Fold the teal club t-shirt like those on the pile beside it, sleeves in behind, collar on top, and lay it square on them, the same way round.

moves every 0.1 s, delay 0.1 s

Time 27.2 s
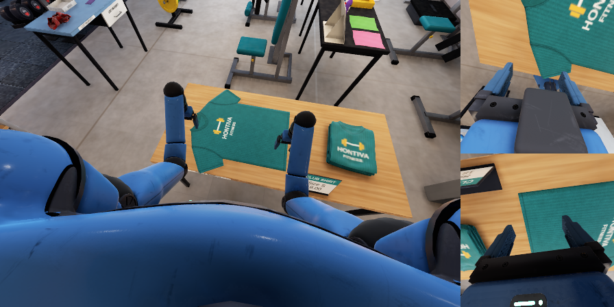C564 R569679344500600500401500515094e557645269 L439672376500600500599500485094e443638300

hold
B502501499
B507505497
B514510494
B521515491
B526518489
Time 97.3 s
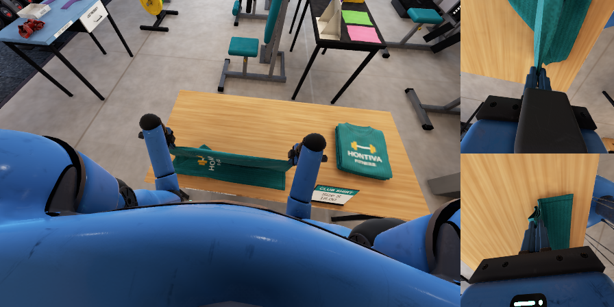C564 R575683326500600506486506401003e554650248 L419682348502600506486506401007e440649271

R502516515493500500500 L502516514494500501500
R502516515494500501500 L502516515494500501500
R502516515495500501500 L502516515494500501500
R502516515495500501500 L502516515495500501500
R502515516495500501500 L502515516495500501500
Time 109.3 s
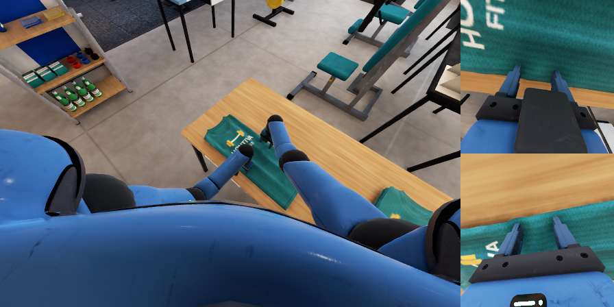C564 R555719374500600500573500432060e553625302 L515719331500600501573500432062e462647273

hold
L500502500499500501503
hold
L500502500500500500500
hold
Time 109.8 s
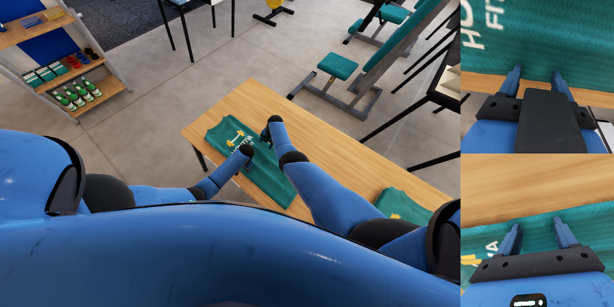C564 R555719373500600500573500432063e553626301 L515719331500600500573500432063e462647273

L500502500500500500497
hold
hold
L500502500500500500509
hold
hold
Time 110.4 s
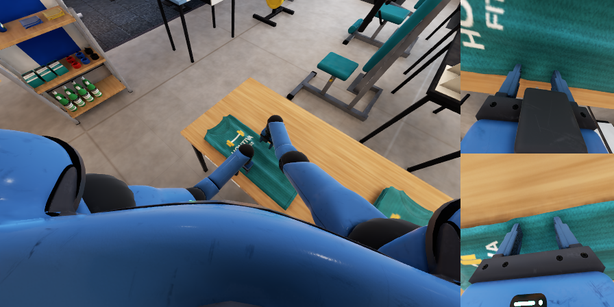C564 R555719373500600500573500432063e553626301 L516719331500600501573500432062e462647273

hold
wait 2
R500502500500500500490 L499502500500500501490
hold
hold
L500502500499500500500
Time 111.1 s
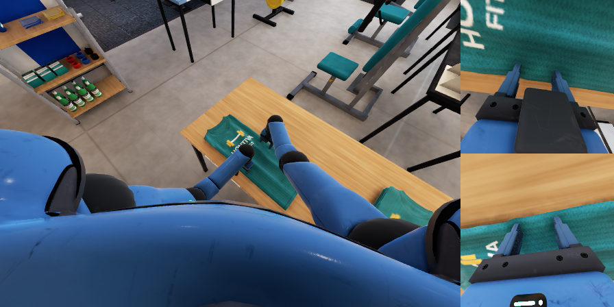C564 R555719373500600500573500432063e553626301 L515719331500600501573501432063e462647273

hold
L499502500
R500502499500500500492 L499502500500500500493
hold
L500502500500500500497
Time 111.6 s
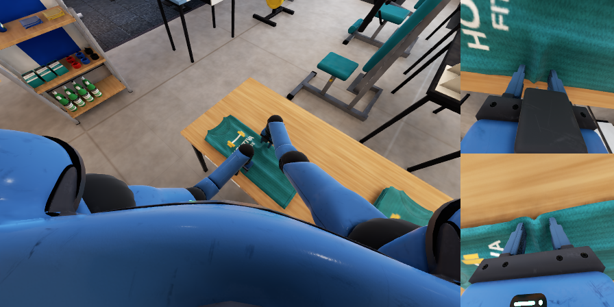C564 R555719373500600500573500432046e553626301 L515719331500600500573500432047e462647273

hold
R500502499499500500492 L499502499500500501494
hold
R500502500500500500500
R500502500500500500492 L499502500499500500492
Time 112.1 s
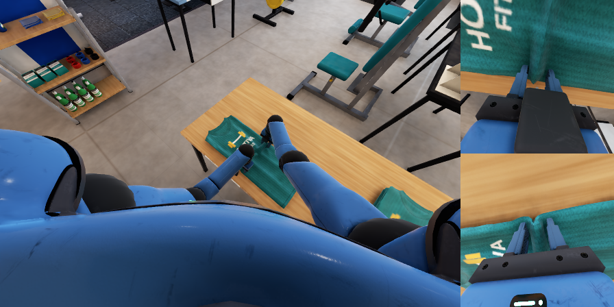C564 R555719373500600500573500432038e553626301 L515719331500600501573500432038e462647273

hold
hold
R500502499500500500492 L500502500500500500492
hold
R500503499500500500497
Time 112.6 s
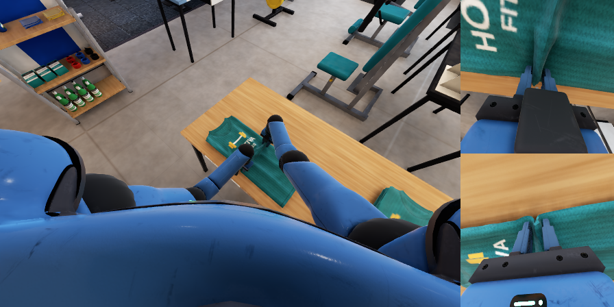C564 R555719373500600500573500432023e553626301 L515719331500600500573500432022e462647273

R500503499500500500490 L499502499500500501492
hold
L500503500499500500497
R500503499499500500493 L499502500499500500493
R500503499499500500493 L499502500500500500494
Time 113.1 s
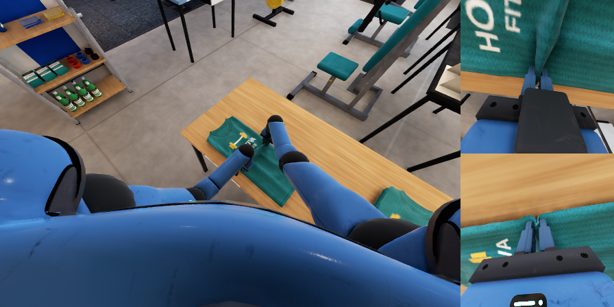C564 R555719374500600501573501432013e553626301 L516719331500600500573500432012e462647273

hold
hold
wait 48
R500501499 L500501500
R500495499e500495498 L500495500e501493501
R500487499e500485499 L499486500e500484500
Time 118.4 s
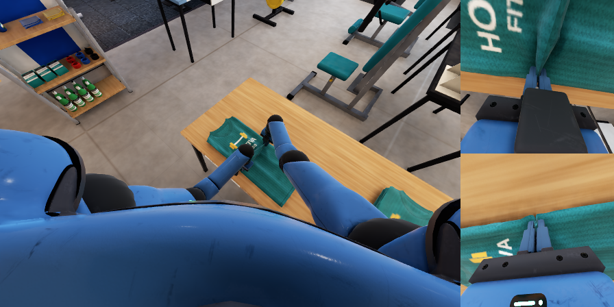C564 R555719373500600500573500432007e553626301 L515719331500600501573500432008e462647273

R500478500e500481498 L500478500e500479500
R500474499e500483496 L500475499e500479500
R500475499e500483496 L500476499e500480500
R500480499e500481499 L499480499e500480500
R500487499e500476505 L499487500e501480501
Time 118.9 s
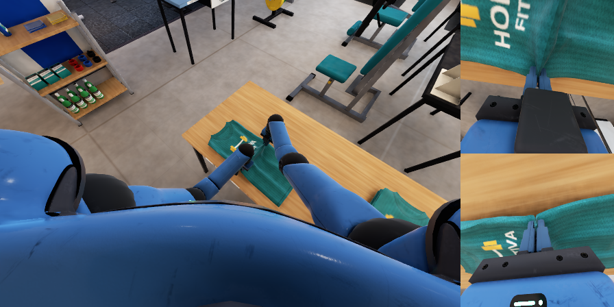C564 R555718373500600500573500432007e553626300 L515718331500600500573500432008e461646272

Re500483505 L500495500e501487501
hold
hold
hold
hold
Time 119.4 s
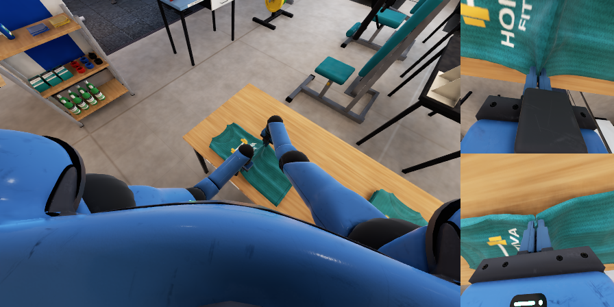C564 R555720373500600500573500432007e553626301 L515720330500600500573500432008e462647272

hold
hold
R499497501 L499496500
R499493501 L498493500500500501500
R499489500 L499490500
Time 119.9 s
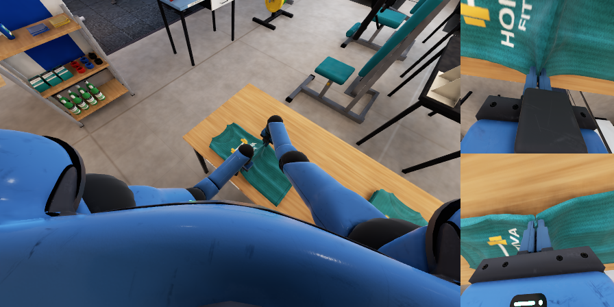C564 R555719373500600500573500432007e553626301 L515719330500600500573500432008e461647272

R500487500 L500487500
R500485499 L500484499
R500482499 L500482499
R500480499 L500480500
R500477500 L500478500
